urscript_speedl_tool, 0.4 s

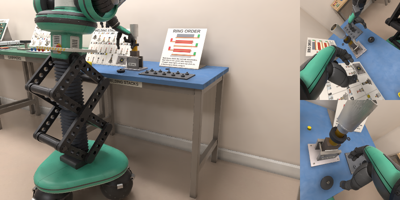R -157 138 1570, 1 100 0, 96 -1 29, 71, tips 15 4 124, 23 90 126, 6 89 126, -10 40 66, -21 39 59. L -322 9 1819, 0 100 0, -79 0 61, 36, tips 15 -21 124, 24 -73 126, 6 -72 125, -10 -40 66, -21 -39 60. Base. Camera 1049, 0 30 95, 100 1 0

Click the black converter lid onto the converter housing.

speedl(in_tool([0.008, -0.069, 0.215, 0.01, 0.00, -0.58]), a=5) # right
rq_move(67) # right
set_thumb([0.000, 0.000, 0.000]) # right
set_index([0.000, 0.000, 0.000]) # right
set_middle([0.000, 0.000, 0.000]) # right
set_ring([0.000, 0.000, 0.000]) # right
set_little([0.000, 0.000, 0.000]) # right
speedl(in_tool([0.000, 0.000, 0.000, 0.00, 0.00, 0.00]), a=5) # left
rq_move(159) # left
set_thumb([0.000, 0.000, 0.000]) # left
set_index([0.000, 0.000, 0.000]) # left
set_middle([0.000, 0.000, 0.000]) # left
set_ring([0.000, 0.000, 0.000]) # left
set_little([0.000, 0.000, 0.000]) # left
set_base([0.000, 0.000, 0.000])
